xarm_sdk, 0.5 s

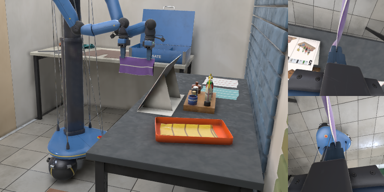R 403 167 208, 0 0 -100, 65 -76 0, 2. L 545 288 208, 0 0 -100, -65 76 0, 2. Base. Camera 2223 -906 568, -79 55 -29, 56 83 4
right.set_servo_cartesian([403.2, 167.0, 207.7, 179.8, -0.1, 40.3])
right.set_gripper_position(22)
left.set_servo_cartesian([545.1, 287.6, 208.1, 179.9, -0.1, -139.6])
left.set_gripper_position(21)
base.move(0.0, 0.0, 0.0)

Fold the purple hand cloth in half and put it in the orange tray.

right.set_servo_cartesian([403.4, 164.3, 208.1, 180.0, -0.2, 40.3])
right.set_gripper_position(10)
left.set_servo_cartesian([545.6, 284.9, 208.8, 179.7, 0.0, -139.6])
left.set_gripper_position(9)
base.move(44.7, -64.7, 0.7)
